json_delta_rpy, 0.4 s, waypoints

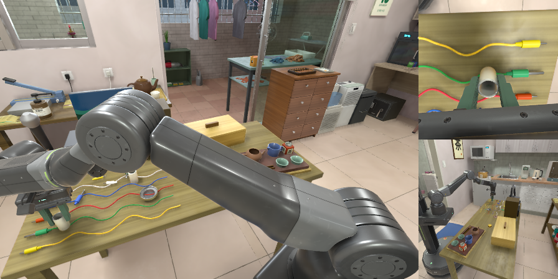R 643 444 44, -1 0 -100, 25 97 0, 29. Base. Camera 71 342 574, 65 -54 -54, -63 -77 1

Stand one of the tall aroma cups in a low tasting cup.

{"arm": {"position": {"x": -2.9, "y": -6.9, "z": 19.8}, "rotation": {"roll": 0.1, "pitch": -0.1, "yaw": 0.0}, "grip": 0.24}, "base": {"forward": 0.1, "left": 0.0, "turn_left": 0.0}}
